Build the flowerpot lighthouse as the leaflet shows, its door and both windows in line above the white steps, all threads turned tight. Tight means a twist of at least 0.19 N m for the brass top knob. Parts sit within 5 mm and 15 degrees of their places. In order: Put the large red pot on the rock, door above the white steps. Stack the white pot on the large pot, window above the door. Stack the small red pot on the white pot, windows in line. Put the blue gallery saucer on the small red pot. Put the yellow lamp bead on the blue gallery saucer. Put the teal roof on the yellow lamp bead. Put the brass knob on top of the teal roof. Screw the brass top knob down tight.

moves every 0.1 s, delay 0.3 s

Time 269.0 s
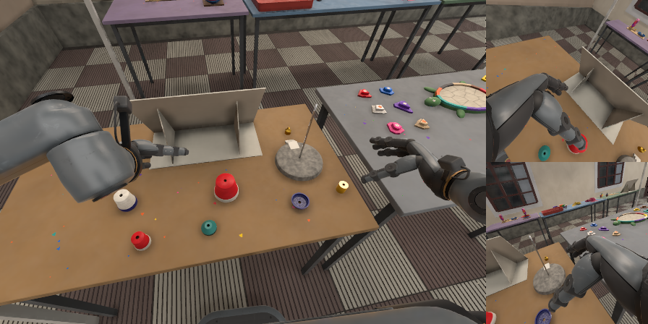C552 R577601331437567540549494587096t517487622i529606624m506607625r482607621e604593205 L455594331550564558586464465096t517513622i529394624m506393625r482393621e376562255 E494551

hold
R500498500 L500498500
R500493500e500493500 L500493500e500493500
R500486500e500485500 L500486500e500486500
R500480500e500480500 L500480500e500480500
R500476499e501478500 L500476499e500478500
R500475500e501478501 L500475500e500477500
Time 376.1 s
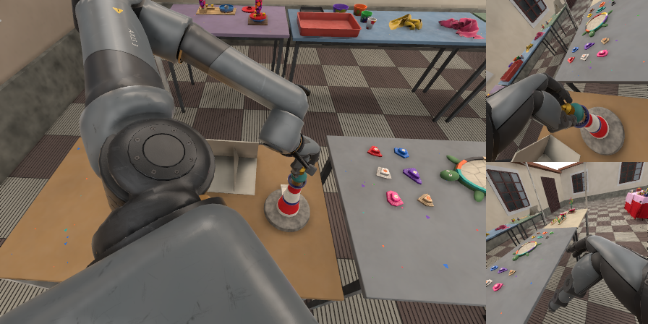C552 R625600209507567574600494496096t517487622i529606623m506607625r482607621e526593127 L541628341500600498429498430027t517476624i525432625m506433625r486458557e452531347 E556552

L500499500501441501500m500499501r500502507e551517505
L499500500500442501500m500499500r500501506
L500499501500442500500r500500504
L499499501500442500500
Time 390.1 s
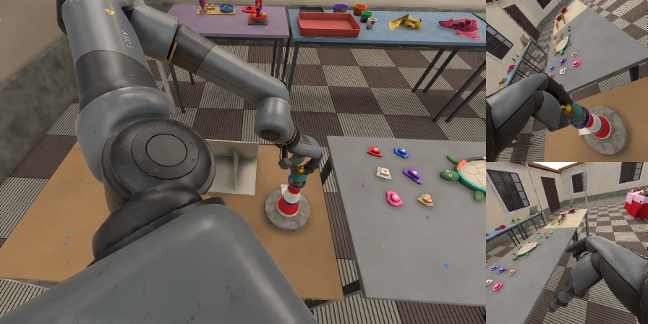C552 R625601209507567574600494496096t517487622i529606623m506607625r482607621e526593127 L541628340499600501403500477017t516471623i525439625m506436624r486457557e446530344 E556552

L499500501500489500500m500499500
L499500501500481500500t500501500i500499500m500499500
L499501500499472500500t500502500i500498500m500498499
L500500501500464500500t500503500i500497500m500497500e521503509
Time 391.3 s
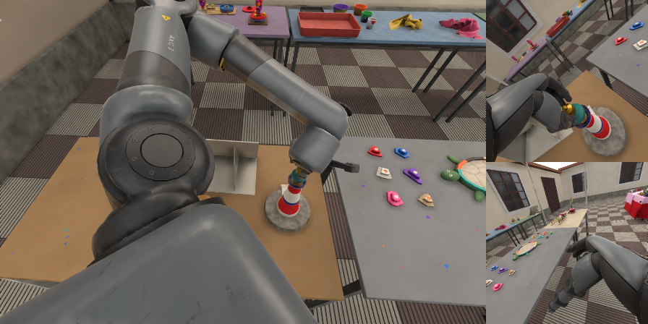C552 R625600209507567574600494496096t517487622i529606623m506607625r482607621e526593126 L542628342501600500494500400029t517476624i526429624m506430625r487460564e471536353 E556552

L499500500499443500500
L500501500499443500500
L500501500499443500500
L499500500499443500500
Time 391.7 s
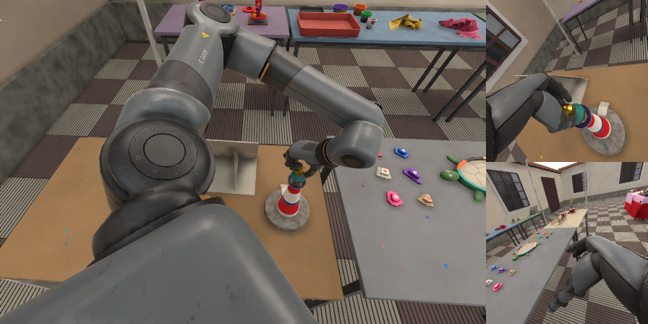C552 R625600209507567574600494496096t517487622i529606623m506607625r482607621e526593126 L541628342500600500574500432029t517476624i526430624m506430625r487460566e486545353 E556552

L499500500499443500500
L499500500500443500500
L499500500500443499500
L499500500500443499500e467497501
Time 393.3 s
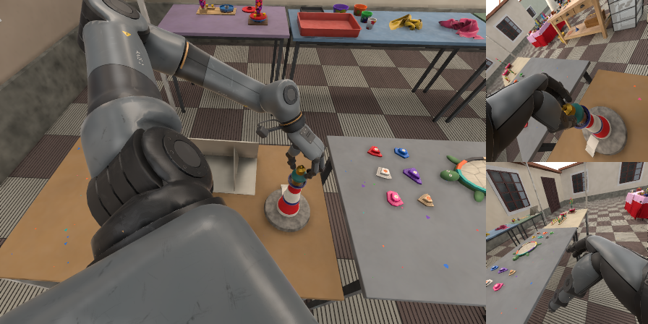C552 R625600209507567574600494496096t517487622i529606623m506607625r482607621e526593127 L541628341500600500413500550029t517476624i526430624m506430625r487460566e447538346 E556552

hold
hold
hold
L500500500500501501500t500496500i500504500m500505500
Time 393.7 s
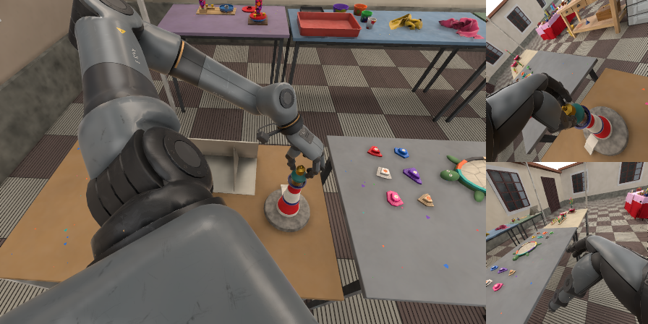C552 R625600209507567574600494496096t517487622i529606623m506607625r482607621e526593126 L541628341500600500410500544029t517476624i526430624m506430625r487460566e445537345 E556552

L499500500499502501500t500495500
L499500500499503500500i500504500m500506500
L500500500500504500500t500501500i500504500m500506500
L500500500500505500500i500504500m500501499
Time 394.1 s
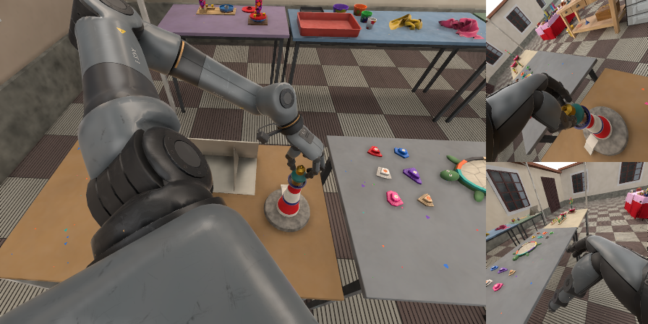C552 R625600209507567574600494496096t517487622i529606623m506607625r482607621e526593126 L541628341500600501411500545027t517475624i526431624m506432625r487460566e446537346 E556552

L500500500500508500500i500505500
L499500500500515500500i500505500
L499500501500525500500t500494499i500502499m500505499
L500500501501538500500t501489498i500503499m500507499r500500497e523517511
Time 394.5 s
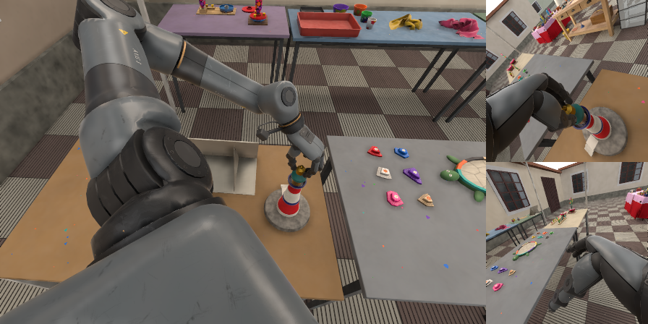C552 R625600209507567574600494496096t517487622i529606623m506607625r482607621e526593126 L541628341500600500414500550021t517474624i525436625m506436625r487460566e446538346 E556552

L500501501501549501500t500491498m500506499
L500501501500554501500t500490498i500504499m500506498r500500497
L500500501500555501500t500489497i500505498r500500497
L500500500501555501500t500487497i500506498m500507497
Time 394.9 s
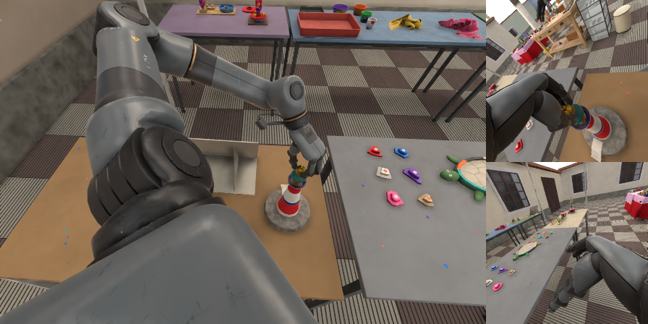C552 R625600209507567574600494496096t517487622i529606623m506607625r482607621e526593127 L541628341500600500432500573019t517473624i525438625m506437625r487460566e452543349 E556552

L500501500501555501500t500486496i499507498m500508497r500500497
L501500500501555501500t500484495r500500497e540504502
L501500500501555501500m500508497
L501500500501555500500r500499498
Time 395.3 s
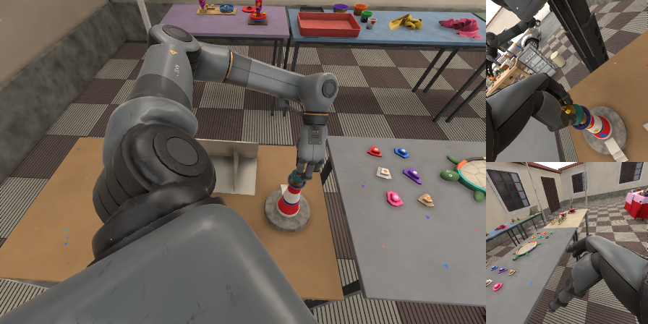C552 R625600209507567574600494496096t517487622i529606623m506607625r482607621e526593126 L541628341500600500508500600018t518472623i525438624m506437625r487460562e469553353 E556552

L501500499501555500500
L501500499502555500500
L500500499502555500500r500499499
L500500498501555500500
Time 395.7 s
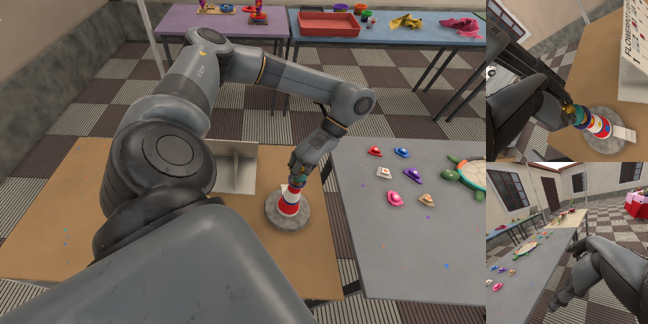C552 R625600209507567574600494496096t517487622i529606623m506607625r482607621e526593126 L541628342500600499585500552017t518472623i525438625m506438625r487459558e483553353 E556552

L500500498501555500500e499482500
L500500498501556500500
L500500498500556500500
L499500498500555500500
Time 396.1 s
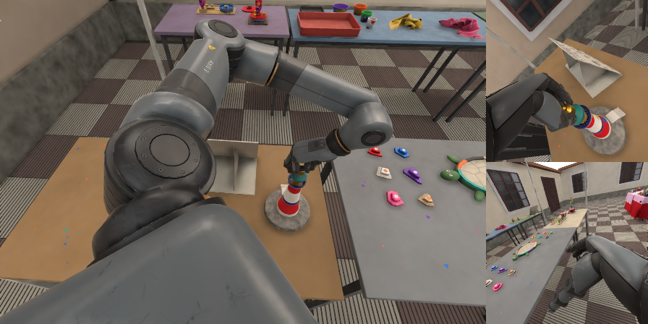C552 R625600209507567574600494496096t517487622i529606623m506607625r482607621e526593126 L541628342500600500596500472017t518472623i525438625m506438624r487458557e488549353 E556552

L499500498500555499500
L499500498500556499500
L499500498500556499500
L498500498500556499500
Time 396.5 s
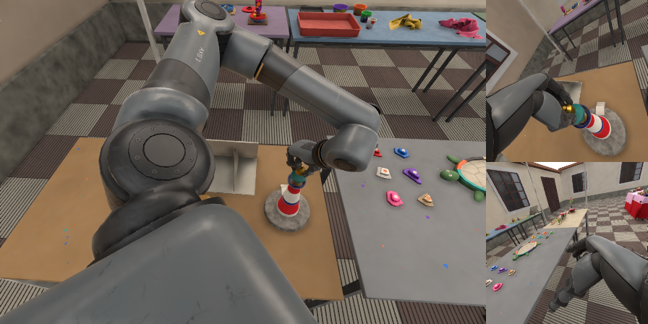C552 R625600209507567574600494496096t517487622i529606623m506607625r482607621e526593126 L542628342500600500543500410017t518472623i525438625m506438625r487458557e481542354 E556552

L498500498500554500500
L498500498500550500500
L498500498499546499500
L498500498499540499500t499485496m500509496r500499499
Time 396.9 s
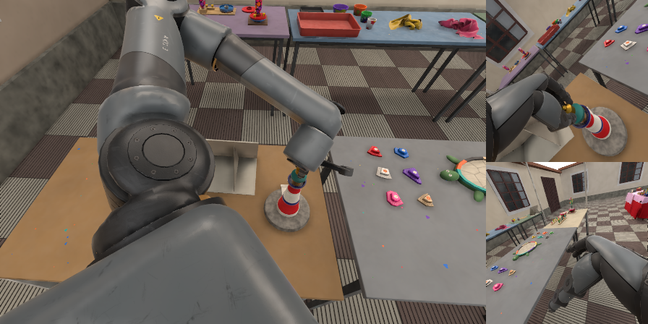C552 R625600209507567574600494496096t517487622i529606623m506607625r482607621e526593127 L542628341500600500461500408017t518472623i525438625m506438625r487458557e462534351 E556552

L498500499499533499500
L498500499499525499500
L499500500499514499500
hold
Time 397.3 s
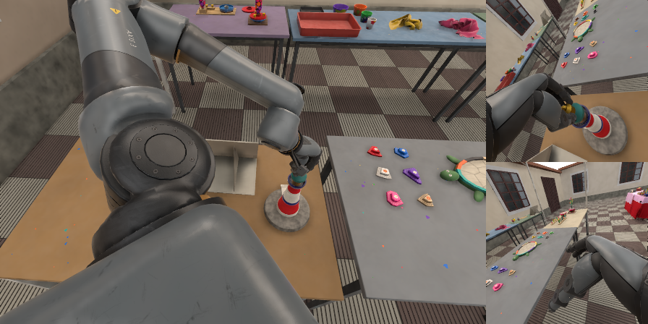C552 R625600209507567574600494496096t517487622i529606623m506607625r482607621e526593127 L542628341499600501411499455017t518471623i525438625m506437625r486457557e448530345 E556552

hold
hold
L499500500499498499500t499490497i500505498m500507497
L499500500499495499500t500497499i500502499m500502499
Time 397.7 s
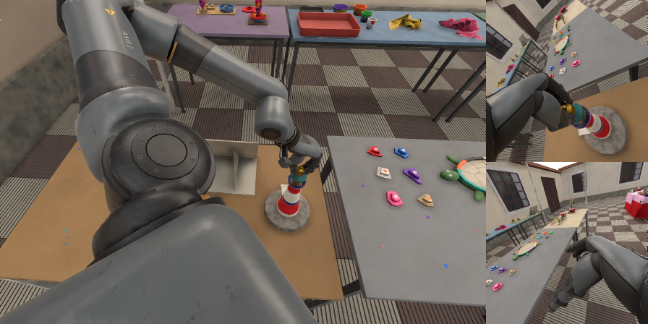C552 R625600209507567574600494496096t517487622i529606623m506607625r482607621e526593127 L541628341499600500403499477017t517471623i525438625m506437624r486457556e446530344 E556552

L499500499500488500500t500501500i500499500m500499500
L499500499500481500500t500501500i500499500m500499500
L499500499499472500500t500502500i500498500m500499500
L500500500499463500500t500502500i500498500m500498500e519501510
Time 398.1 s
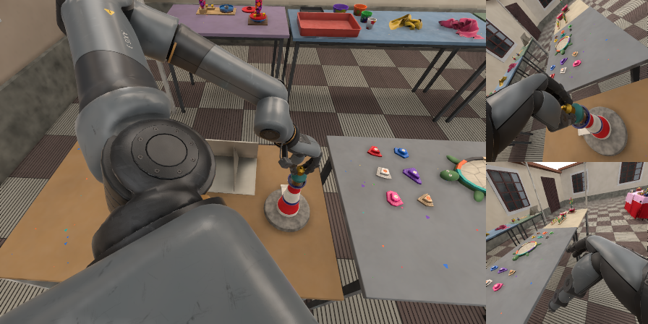C552 R625600209507567574600494496096t517487622i529606623m506607625r482607621e526593127 L541628341500600500403500474018t517472623i525438624m506437624r486457556e445530344 E556552

L500500501500454500500t500503500i500496500m500497499
L501500501500447500500
L501500500500443500500m500498500r500500501
L501500500500443500500i500498500r500501505
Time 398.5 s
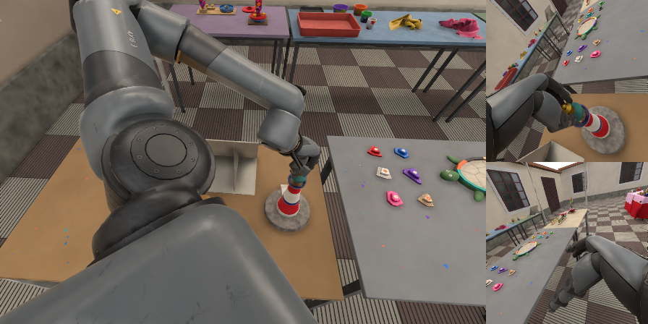C552 R625601209507567574600494496096t517487622i529606623m506607625r482607621e526593127 L541628341499600499422499438023t517474623i525434625m506433625r486457556e450531346 E556552

L500500499500443500500r500503506e552519507
L499501499500442501500r500502507
L499500499499442501500r500501505
L500500499499442501500r500500504
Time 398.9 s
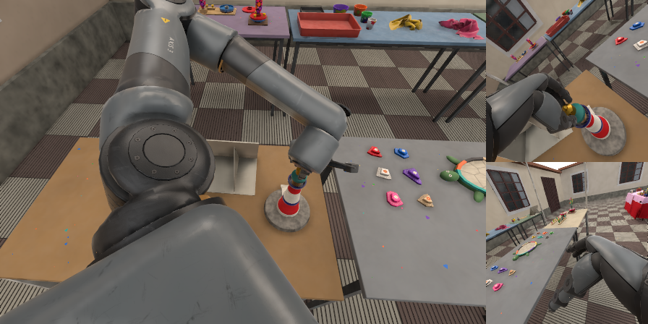C552 R625601209507567574600494496096t517487622i529606623m506607625r482607621e526593127 L542628342501600499494499400028t517476623i526431625m506431624r486457558e470538353 E556552

L499501499499443500500
L499501500499443500500e513509499
L499501500499443500500e507502500
L500500500499443499500
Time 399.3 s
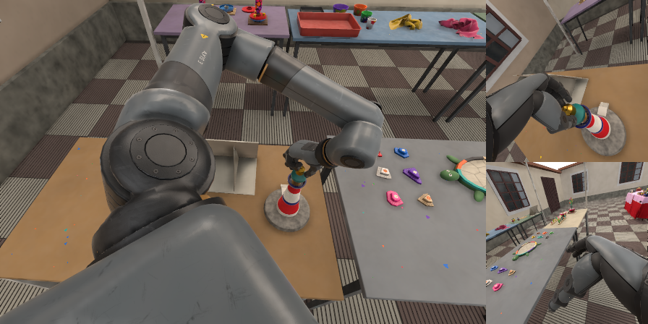C552 R625600209507567574600494496096t517487622i529606623m506607625r482607621e526593127 L541628342501600500566500425029t517476623i526430625m506431625r487459565e486545354 E556552

L500500500499443499500
L499500500499443500500
L499500500500443499500
L499500500500443499500
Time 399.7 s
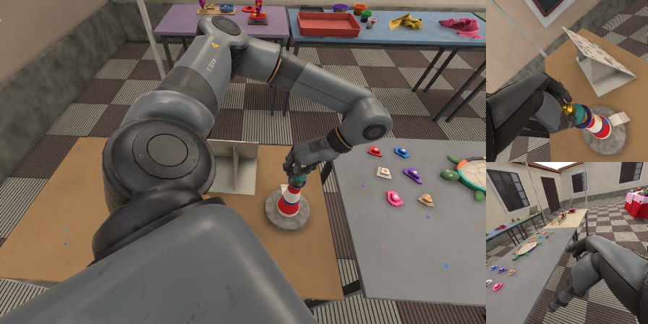C552 R625600209507567574600494496096t517487622i529606623m506607625r482607621e526593126 L541628341500600501599500513029t517476623i526430625m506431625r487459566e488549353 E556552

L499500500499443499500
L499500500500443499500
L499500500500442499500
L500499499500442498500
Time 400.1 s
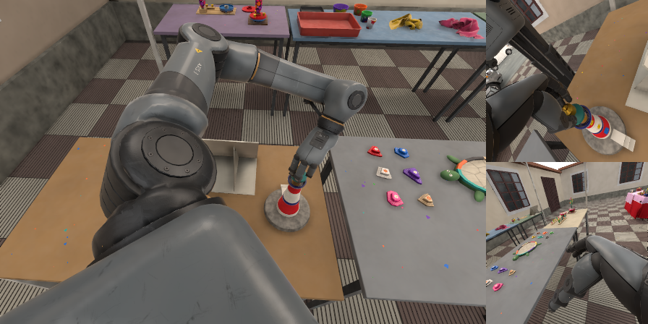C552 R625600209507567574600494496096t517487622i529606623m506607625r482607621e526593126 L541628341499600501562500578029t517476623i526430625m506431625r487459566e478552354 E556552

L500499499500443498500
L500500499500444499500
L500500499500452499500
L500499499501464498500
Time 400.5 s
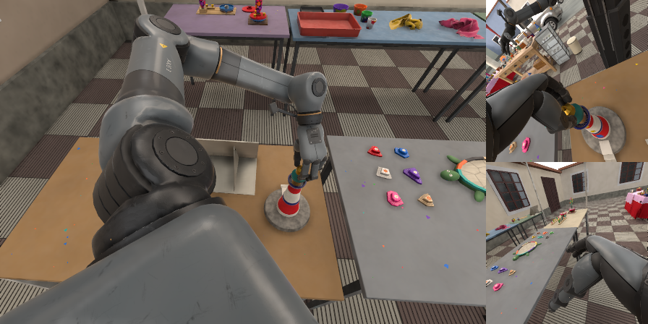C552 R625600209507567574600494496096t517487622i529606623m506607625r482607621e526593126 L541628341499600500469499595029t517476623i526430625m506431625r487459566e459547351 E556552

L500499499501479498500
L500500500500493499500
hold
hold
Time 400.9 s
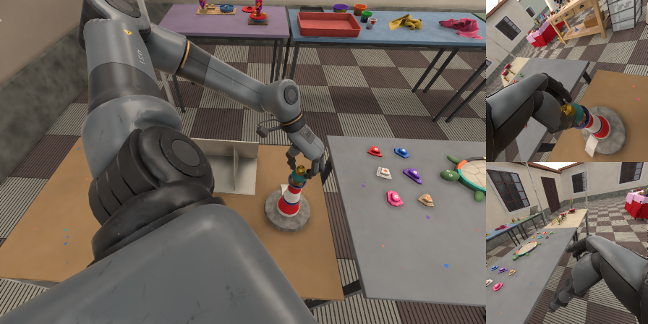C552 R625600209507567574600494496096t517487622i529606623m506607625r482607621e526593127 L541628341499600500414499550029t517476623i526430625m506431625r487459566e447537346 E556552

L501500499500501500500t500499500i500502500m500502500
L501500499501502500500t500496500i500505500m500505500
L500500500501503500500m500505500
L500500500500504500500t500496500i500505500m500505500
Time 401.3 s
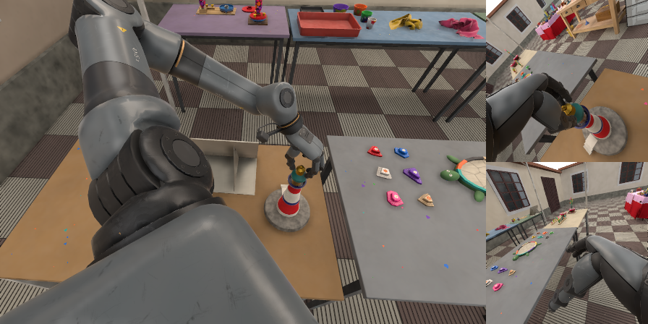C552 R625600209507567574600494496096t517487622i529606623m506607625r482607621e526593126 L541628341500600500411500545029t517476623i526430625m506431625r487459566e446536345 E556552

L500500500500505500500t500502500i500505500m500505500
L500500500500508500500t500502500i500505500m500501500
L500500500500515500500t500499500i500501500m500501500
L499500501500525500500t500492499i500503499m500504498
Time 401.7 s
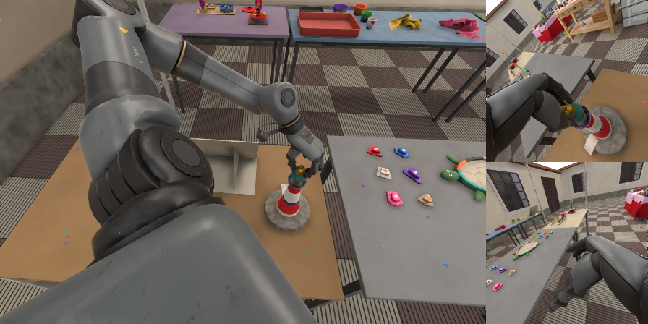C552 R625600209507567574600494496096t517487622i529606623m506607625r482607621e526593127 L541628341500600500413500549021t517474624i525435625m506436625r487459566e446537346 E556552

L499500501500537501500t501487497i500505498m500506497r500500497
L500500501500547501500i499507498m500506497
L500500501500552500500t501489497m500507497r500500497e537519512
L500500501501553500500t500487496i499508497r500500497
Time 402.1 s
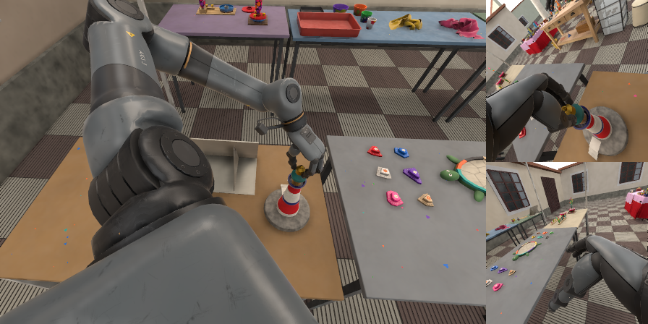C552 R625600209507567574600494496096t517487622i529606623m506607625r482607621e526593127 L541628341500600500427500568020t517474624i525437625m506437625r487459566e449540348 E556552

L500500500501553501500t500486496m500508497
L501500500501552501500t500485496i499509497r500500497
L501500501501552501500r500500497
L501499501501553501500
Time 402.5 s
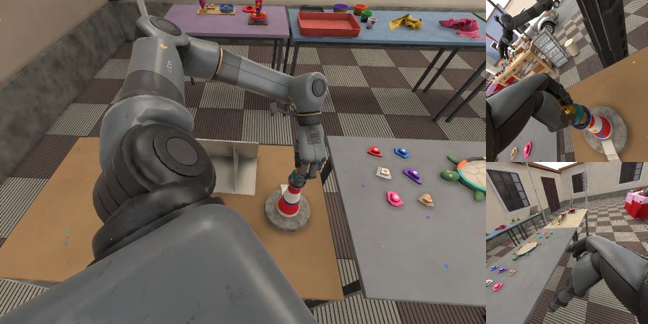C552 R625600209507567574600494496096t517487622i529606623m506607625r482607621e526593126 L541628341501600500494500600017t518472623i525438625m506438624r487459562e464549353 E556552

L501500500501553500500r500499498
L501500500501552500500
L501500500502553500500e518489499
Re500500500 L501500499502553500500r500499499
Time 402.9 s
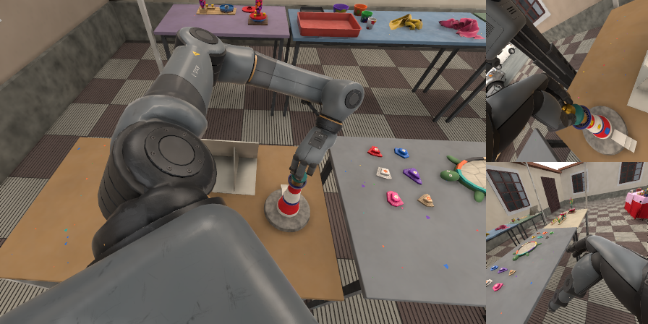C552 R625600209507567574600494496096t517487622i529606623m506607625r482607621e526593126 L541628341500600499568500573017t517472623i525438624m506438624r487459559e480553354 E556552

L501499499501553500500
L501500499501553500500
L501500499501553500500
L501500498501553500500
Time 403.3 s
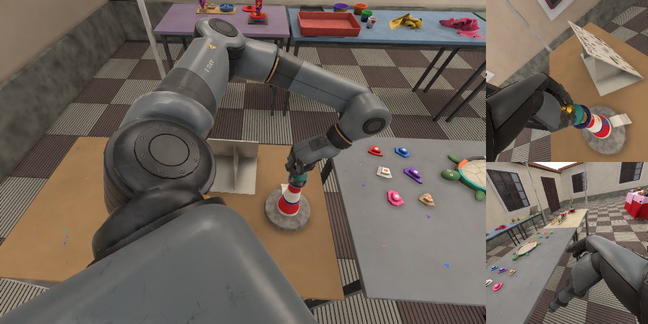C552 R625600209507567574600494496096t517487622i529606623m506607625r482607621e526593126 L541628342500600500600500502017t517472623i525438624m506438624r487458557e488549353 E556552

L500500498500553499500
L500500498500552499500
L500500498500543500500
L500499498500532500500
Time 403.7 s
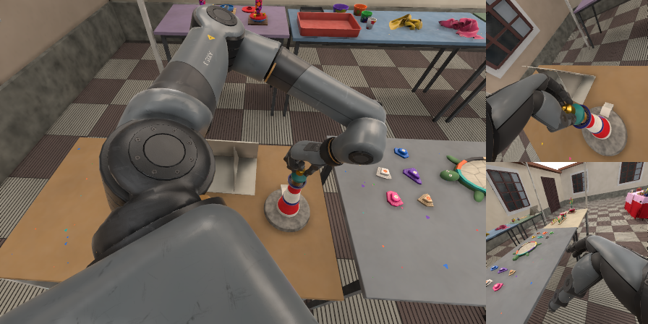C552 R625600209507567574600494496096t517487622i529606623m506607625r482607621e526593126 L542628342499600500570500429017t517472623i525438624m506438624r486457557e487544353 E556552

L500500498500518499500
L499500498500506499500
hold
hold
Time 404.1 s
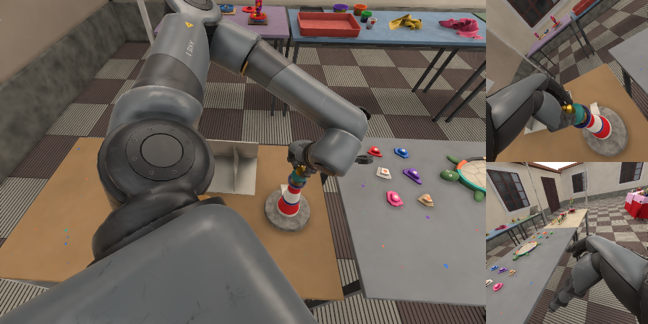C552 R625600209507567574600494496096t517487622i529606624m506607625r482607621e526593126 L542628342499600500513500401017t517472623i525438624m506438624r486457557e477538353 E556552

L500500498499501500500t502475491i499513495m500512494
L500500499499503500500t504464484i498519492m500518491
L500500499500505500500t504463483i498520492m500519491
L500500499500509499500t504465485
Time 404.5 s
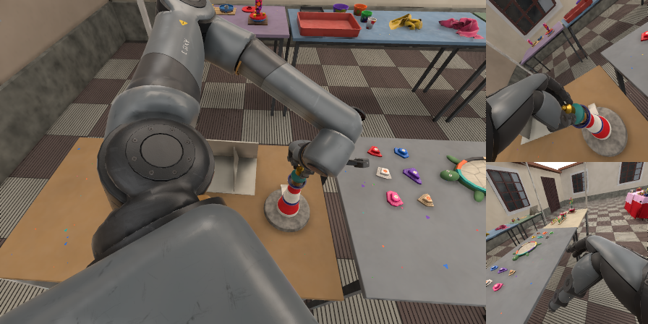C552 R625600209507567574600494496096t517487622i529606623m506607625r482607621e526593126 L542628341500600500508500400017t517472623i525438624m506438624r486457557e475538353 E556552

L500500499500517499500t503472489i499516494m500515493r500499499
L500501499500524500500t503473490m500515494
L500501499500530500500t504471489m500515493
L499501499500533500500t504469488i499517494m500516493
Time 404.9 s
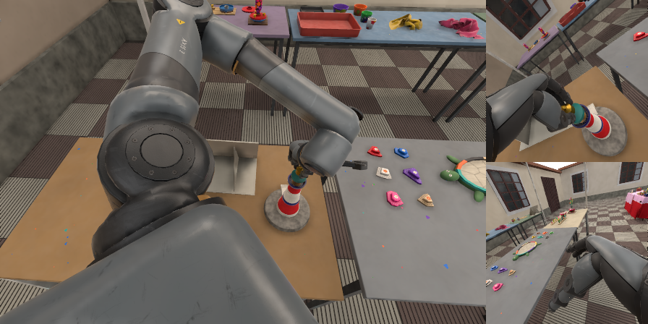C552 R625600209507567574600494496096t517487622i529606623m506607625r482607621e526593126 L542629341500600500499500400016t516471623i525439624m506438624r486457557e473537353 E556552

L499501499500534500500t505466485i498519493m500518491
L500501499500535500500t505463482i498521491m500520490
L500501500500535500500
L499501500499533500500
